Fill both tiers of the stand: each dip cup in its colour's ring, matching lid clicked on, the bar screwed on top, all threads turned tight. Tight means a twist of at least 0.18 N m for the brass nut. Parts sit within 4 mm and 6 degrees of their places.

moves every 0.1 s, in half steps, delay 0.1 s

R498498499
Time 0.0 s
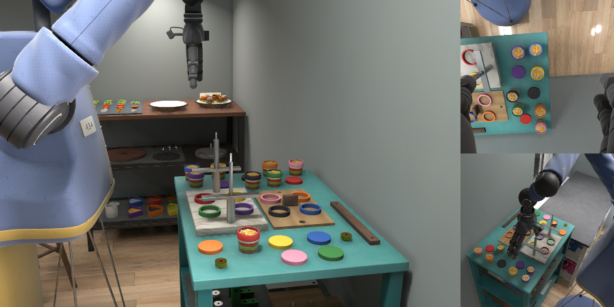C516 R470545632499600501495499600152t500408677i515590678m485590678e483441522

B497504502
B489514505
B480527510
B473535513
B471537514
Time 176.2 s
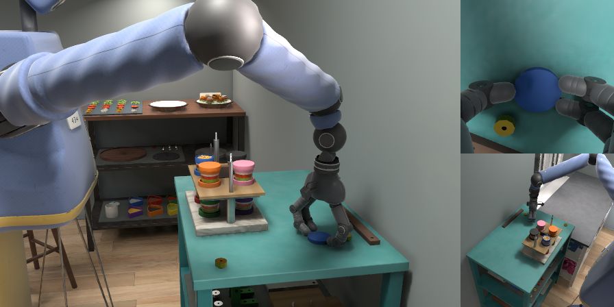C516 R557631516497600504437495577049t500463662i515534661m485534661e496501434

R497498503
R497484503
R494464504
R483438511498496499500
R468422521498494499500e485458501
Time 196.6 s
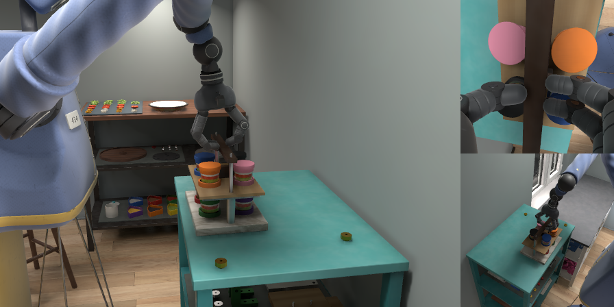C516 R494583559513599504403514481021t500475659i515519660m485519660e485461453

Rt500493500i500509500m500509500e496496499
Ri500509500m500509500
Ri500506500m500506500
Rt500499500
R497494501t500498500i500499500m500499500
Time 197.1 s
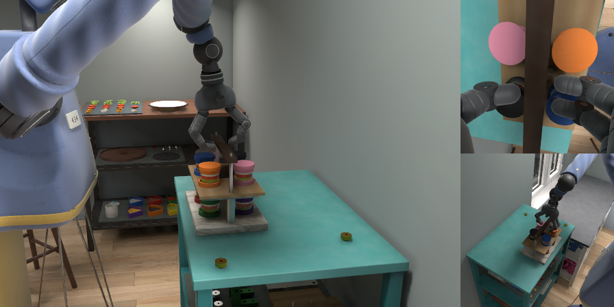C516 R494583558513599503403514481038t500469659i515529660m485529660e484460454

R497480501t500502500
R497466497
R498458470498494499500
R497462440497486501500
R497470415499478502500e447516393
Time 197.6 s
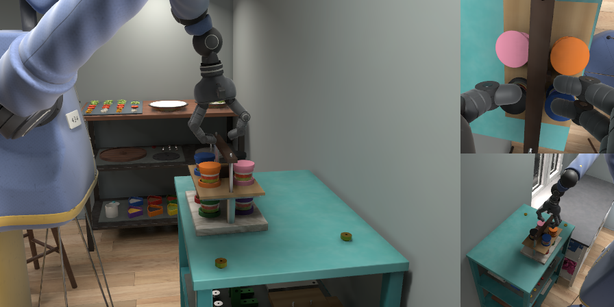C516 R494575552513599504404514476035t500470659i515528660m485528660e478458444

R497482402499474504500e444528384
R499486398498470506500e443534388
R500488401496466505500e443538394
R501496405496466505500e441534406
R500508407496466505500e433518422
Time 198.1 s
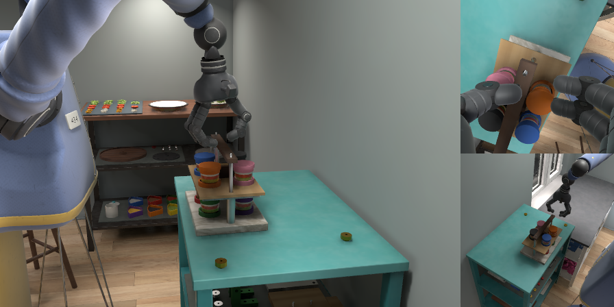C516 R495572525508599506414510449035t500471659i515528660m485528660e462467415

R499530417495466502500e449520438
R497554427495464502500e474540447
R500570439494464504500e495556454
R500576443494466504500e499558460
R500578445495466502500e500556464
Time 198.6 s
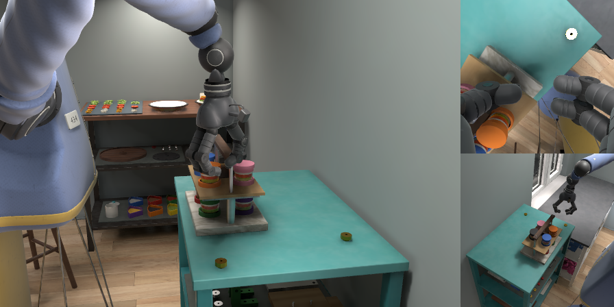C516 R495587505502600505435505424035t500471659i515528660m485528660e455477402

R497580446496464501500e498558463
R497580446496466501500e497558465
R497582446496468501500e496560467
R498578449496472501500e497556472
R499570453496476501500
